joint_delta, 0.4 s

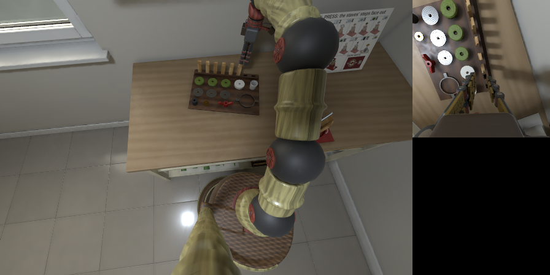R joints -13 35 14 61 0 70 -74, 742 165 156, -1 0 -100, 100 -6 0, 28. Torso joints 174. Base. Camera 34 206 779, 35 8 -93, 23 -97 0

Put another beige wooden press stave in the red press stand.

R490522499482503491406500 B500500500
